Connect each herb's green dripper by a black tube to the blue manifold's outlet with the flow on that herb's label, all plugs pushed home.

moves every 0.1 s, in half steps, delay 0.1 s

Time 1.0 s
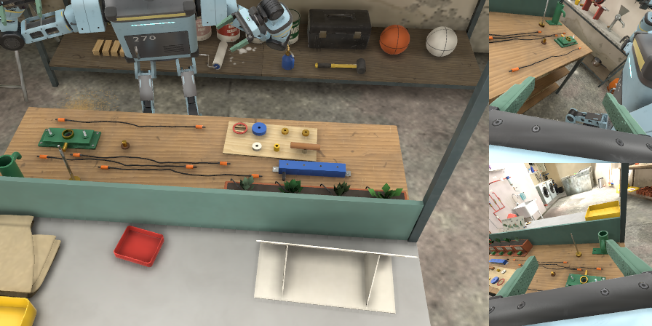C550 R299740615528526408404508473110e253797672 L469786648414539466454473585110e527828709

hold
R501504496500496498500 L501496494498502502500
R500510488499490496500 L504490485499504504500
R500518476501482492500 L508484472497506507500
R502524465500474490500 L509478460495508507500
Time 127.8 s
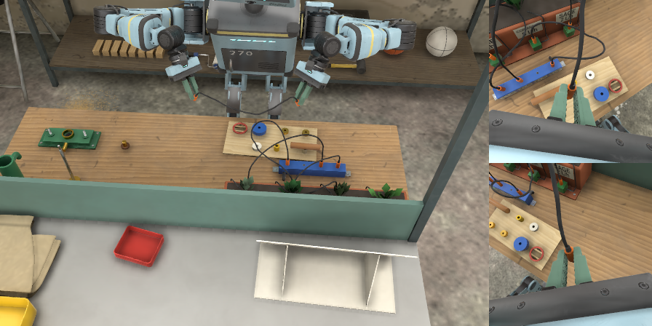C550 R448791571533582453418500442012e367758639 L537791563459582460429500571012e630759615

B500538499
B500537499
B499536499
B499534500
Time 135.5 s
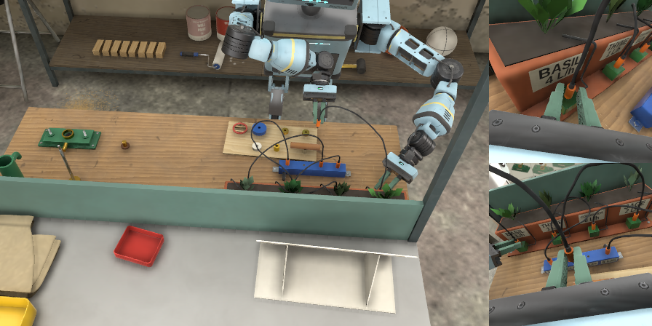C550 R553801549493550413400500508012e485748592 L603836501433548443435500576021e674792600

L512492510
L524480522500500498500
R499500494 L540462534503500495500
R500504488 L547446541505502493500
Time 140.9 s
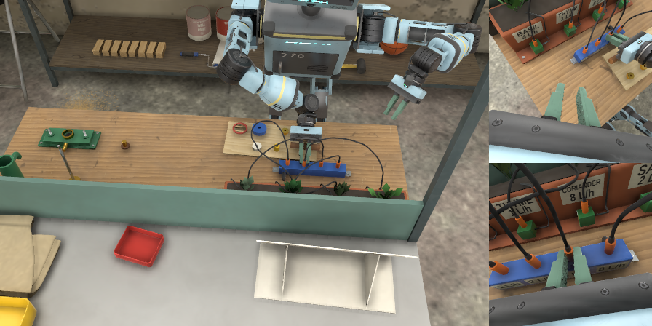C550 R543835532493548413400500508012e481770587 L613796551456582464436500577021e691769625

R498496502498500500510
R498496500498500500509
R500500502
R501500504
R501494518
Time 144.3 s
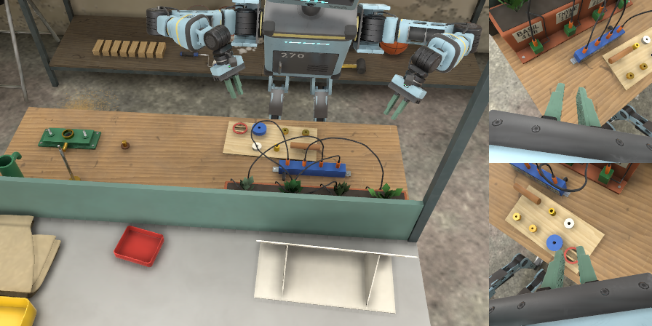C550 R483797580530588464423500436021e410766648 L613796551456582463436500577021e691769625

done
